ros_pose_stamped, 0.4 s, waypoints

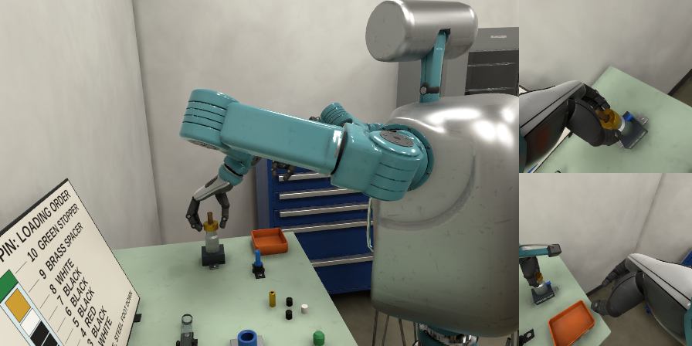R 473 -11 194, 11 54 -84, 98 -21 0, 20, tips 15 22 124, 15 71 125, 6 43 74. L 540 211 104, 0 0 -100, -77 -64 0, 44, tips 16 -17 124, 21 -76 125, 4 -76 125. Base. Camera -155 836 493, 62 -74 -27, -77 -63 -4
right_pose: {position: {x: 0.4730, y: -0.0114, z: 0.1939}, orientation: {x: -0.745, y: -0.603, z: -0.221, w: 0.180}}
right_gripper: {position: 0.0202}
right_thumb: {thumb_x: 0.0152, thumb_y: 0.0221, thumb_z: 0.1245}
right_index: {index_x: 0.0151, index_y: 0.0712, index_z: 0.1254}
right_middle: {middle_x: 0.0062, middle_y: 0.0434, middle_z: 0.0740}
left_pose: {position: {x: 0.5405, y: 0.2107, z: 0.1040}, orientation: {x: -0.906, y: 0.424, z: 0.000, w: 0.001}}
left_gripper: {position: 0.0438}
left_thumb: {thumb_x: 0.0156, thumb_y: -0.0172, thumb_z: 0.1242}
left_index: {index_x: 0.0210, index_y: -0.0762, index_z: 0.1251}
left_middle: {middle_x: 0.0038, middle_y: -0.0758, middle_z: 0.1252}
base: {forward: 0.0000, left: 0.0000, turn_left: 0.000}

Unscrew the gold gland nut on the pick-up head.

right_pose: {position: {x: 0.4731, y: -0.0113, z: 0.1943}, orientation: {x: -0.745, y: -0.603, z: -0.221, w: 0.180}}
right_gripper: {position: 0.0207}
right_thumb: {thumb_x: 0.0153, thumb_y: 0.0217, thumb_z: 0.1246}
right_index: {index_x: 0.0149, index_y: 0.0715, index_z: 0.1254}
right_middle: {middle_x: 0.0063, middle_y: 0.0434, middle_z: 0.0732}
left_pose: {position: {x: 0.5389, y: 0.2106, z: 0.1038}, orientation: {x: -0.640, y: 0.769, z: 0.002, w: -0.002}}
left_gripper: {position: 0.0439}
left_thumb: {thumb_x: 0.0158, thumb_y: -0.0166, thumb_z: 0.1241}
left_index: {index_x: 0.0210, index_y: -0.0760, index_z: 0.1251}
left_middle: {middle_x: 0.0038, middle_y: -0.0759, middle_z: 0.1252}
base: {forward: 0.0001, left: 0.0000, turn_left: 0.000}
